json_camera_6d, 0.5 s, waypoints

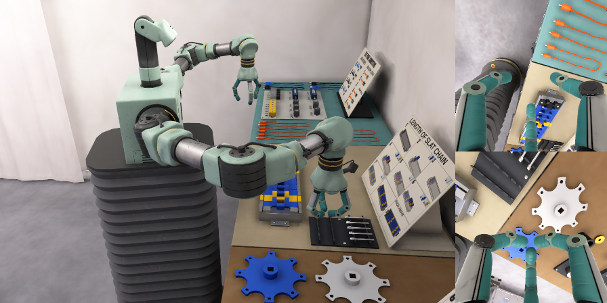R 263 169 1053, 3 89 45, 5 45 -89, 12, tips 0 -14 132, 12 7 132, -12 7 133. L 92 -239 1765, 3 89 45, 77 -31 55, 72, tips 0 44 146, 38 -22 147, -38 -22 146. Base. Camera 807, -4 -89 -45
{"right": {"position": [0.263, 0.169, 1.053], "rotation": [0.998, -0.049, 0.029, 0.048, 0.449, -0.892], "gripper": 0.012, "thumb": [0.000, -0.014, 0.132], "index": [0.012, 0.007, 0.132], "middle": [-0.012, 0.007, 0.133]}, "left": {"position": [0.092, -0.239, 1.765], "rotation": [-0.633, -0.333, 0.699, 0.773, -0.312, 0.552], "gripper": 0.072, "thumb": [0.000, 0.044, 0.146], "index": [0.038, -0.022, 0.147], "middle": [-0.038, -0.022, 0.146]}, "base": [0.000, 0.000, 0.000]}

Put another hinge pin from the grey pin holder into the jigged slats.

{"right": {"position": [0.405, 0.164, 1.237], "rotation": [0.992, 0.021, -0.123, -0.119, 0.459, -0.881], "gripper": 0.012, "thumb": [0.000, -0.014, 0.132], "index": [0.012, 0.007, 0.133], "middle": [-0.012, 0.007, 0.133]}, "left": {"position": [0.091, -0.240, 1.766], "rotation": [-0.633, -0.332, 0.699, 0.773, -0.312, 0.552], "gripper": 0.073, "thumb": [0.000, 0.044, 0.146], "index": [0.038, -0.022, 0.147], "middle": [-0.037, -0.022, 0.146]}, "base": [0.000, 0.000, 0.000]}
